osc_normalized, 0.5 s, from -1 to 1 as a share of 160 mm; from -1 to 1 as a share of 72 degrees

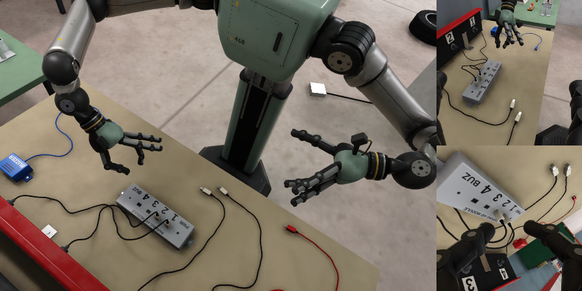R 578 -118 152, -5 65 -76, -81 42 41, 30, tips 0 -24 144, 23 103 129, 0 23 146, -23 98 133. L 419 262 358, 30 -91 -28, -95 -30 -4, 126, tips 0 76 145, 23 -103 129, 0 -74 147, -23 -103 129. Base. Camera 826 247 853, -54 -23 -81, -54 83 12

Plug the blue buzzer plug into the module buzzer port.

[-0.302, -0.688, -0.012, 0.041, 0.434, -0.517, 0.53, 0.000, 0.000, 0.000, 0.000, 0.000, 0.000, 0.000, 0.000, 0.000, 0.000, 0.007, -0.007, 0.000, -0.003, 0.001, 0.000, 0.000, 0.000, -1.00, 0.000, 0.000, 0.000, 0.000, 0.000, 0.000, 0.000, 0.000, 0.000, 0.000, 0.000, 0.000, 0.000, 0.000, 0.000]
